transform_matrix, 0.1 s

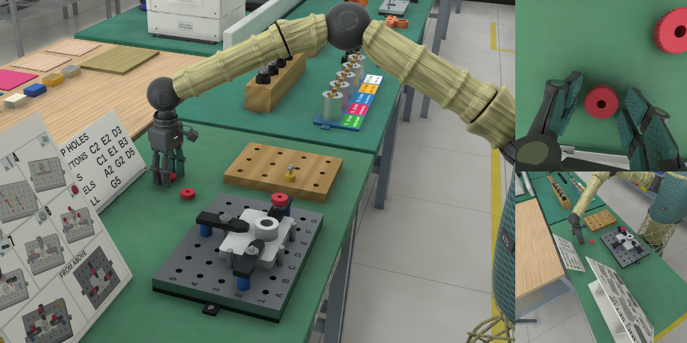R 944 -411 23, -1 0 -100, 49 87 0, 54. Base. Camera 780 1008 815, -5 -88 -48, -100 4 3
matrix: -0.873 0.488 -0.009 0.944 0.488 0.873 0.000 -0.411 0.008 -0.005 -1.000 0.023; gripper: 0.054
base: 0.000 0.000 0.000

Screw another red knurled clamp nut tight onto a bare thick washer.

matrix: -0.873 0.488 -0.009 0.944 0.488 0.873 0.000 -0.410 0.008 -0.005 -1.000 0.023; gripper: 0.029
